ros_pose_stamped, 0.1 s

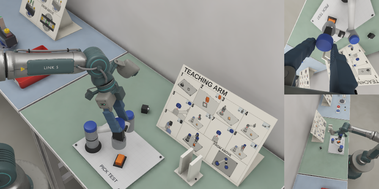R 434 -214 250, 16 -27 -95, 87 50 1, 46. Base. Camera -37 -832 1134, 48 53 -70, 74 -67 0
pose: {position: {x: 0.4344, y: -0.2142, z: 0.2501}, orientation: {x: 0.494, y: 0.855, z: -0.078, w: 0.140}}
gripper: {position: 0.0463}
base: {forward: 0.0000, left: 0.0000, turn_left: 0.000}

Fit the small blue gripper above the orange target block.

pose: {position: {x: 0.4348, y: -0.2141, z: 0.2478}, orientation: {x: 0.494, y: 0.855, z: -0.078, w: 0.140}}
gripper: {position: 0.0365}
